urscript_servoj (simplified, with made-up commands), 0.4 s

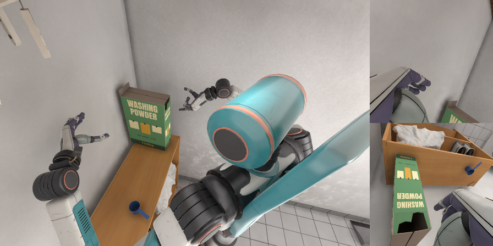R joints 53 51 -41 121 -108 60 50, 545 -99 420, 89 44 -9, -32 49 -81, 65, tips 15 -10 122, 16 103 119, 6 36 87, -9 31 78, -19 32 71. L joints 0 43 38 127 81 -55 47, 448 339 511, 52 -80 -30, -84 -41 -36, 93, tips 15 10 122, 21 -103 119, 4 -105 123, -13 -106 119, -28 -101 98. Torso joints 529. Camera -75 317 935, 60 -43 -67, -53 -84 5
right: servoj([0.9215, 0.8913, -0.7201, 2.1121, -1.8810, 1.0474, 0.8735])
right: rq_move(78)
right: set_thumb([0.015, -0.010, 0.122])
right: set_index([0.016, 0.103, 0.119])
right: set_middle([0.006, 0.036, 0.087])
right: set_ring([-0.009, 0.031, 0.078])
right: set_little([-0.019, 0.032, 0.071])
left: servoj([0.0081, 0.7462, 0.6704, 2.2123, 1.4204, -0.9529, 0.8231])
left: rq_move(0)
left: set_thumb([0.015, 0.010, 0.122])
left: set_index([0.021, -0.103, 0.119])
left: set_middle([0.004, -0.105, 0.123])
left: set_ring([-0.013, -0.106, 0.119])
left: set_little([-0.028, -0.101, 0.098])
set_torso([0.529])

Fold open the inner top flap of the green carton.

right: servoj([0.6503, 0.8221, -0.5860, 2.0030, -1.6807, 0.7382, 1.1157])
right: rq_move(77)
right: set_little([-0.018, 0.032, 0.072])
left: servoj([0.0072, 0.7451, 0.6701, 2.2129, 1.4198, -0.9523, 0.8228])
